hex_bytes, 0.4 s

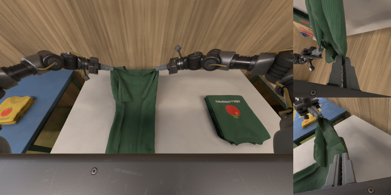R 70 397 498, -89 41 22, 30 14 94, 4. L -221 399 500, 88 40 24, -31 13 94, 4. Base. Head 0 55. Camera 662, 0 82 57, 100 0 0

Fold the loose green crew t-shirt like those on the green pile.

81787981F7CC806843F297E887E8287E18067A1FFF800800800800800
